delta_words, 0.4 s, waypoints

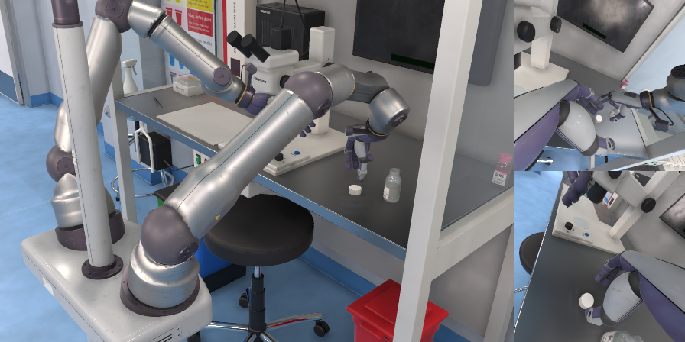R 272 626 1306, -2 100 2, -16 -3 99, 54, tips 17 16 137, 26 87 138, 6 87 138, -11 31 88. L 117 502 1300, 65 49 -58, -59 -16 -79, 60, tips 17 -13 137, 26 -89 138, 6 -90 138, -15 -90 134. Camera 1528, 0 44 90, 100 -1 0

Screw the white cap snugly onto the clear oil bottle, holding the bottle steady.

R right 1 down 9 away 3 tipnear 2 ccw 3 tipright 1 open 1t500500500i500500500r500500499 L right 0 tipleft 1t500501500i500500500m500500500r500500500
